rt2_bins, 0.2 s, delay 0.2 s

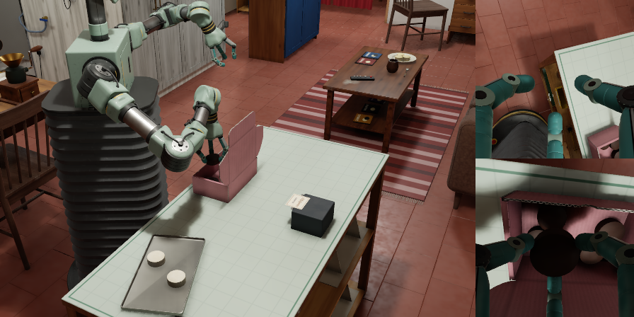R 411 -149 133, 3 1 -100, 81 59 3, 51, tips 0 -33 146, 29 17 146, -29 16 146. L 472 348 333, 45 14 -88, 88 -25 41, 50, tips 0 33 147, 29 -17 147, -29 -16 147. Base. Camera 476 -1827 1097, 1 86 -50, 100 -2 -1

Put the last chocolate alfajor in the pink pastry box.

0 129 132 123 129 134 127 190 128 128 128 128 128 128 128 128 128 128 128 128 128 128 128 165 128 128 128 128 128 128 128 128 128 128 128 128
